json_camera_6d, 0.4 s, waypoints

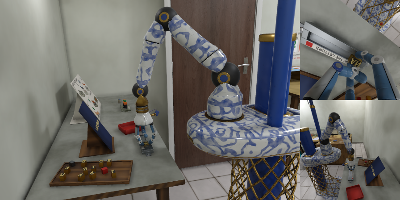R -23 197 1102, 9 96 26, 22 23 -95, 33, tips 0 28 103, 21 11 147, -18 11 148. Base. Camera 523, -5 -96 -27
{"arm": {"position": [-0.023, 0.197, 1.102], "rotation": [0.971, -0.137, 0.194, 0.222, 0.232, -0.947], "gripper": 0.033, "thumb": [0.000, 0.028, 0.103], "index": [0.021, 0.011, 0.147], "middle": [-0.018, 0.011, 0.148]}, "base": [0.000, 0.000, 0.000]}

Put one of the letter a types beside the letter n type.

{"arm": {"position": [-0.023, 0.198, 1.102], "rotation": [0.971, -0.139, 0.195, 0.223, 0.232, -0.947], "gripper": 0.037, "thumb": [0.000, 0.029, 0.102], "index": [0.020, 0.011, 0.148], "middle": [-0.024, 0.010, 0.151]}, "base": [0.000, 0.000, 0.000]}
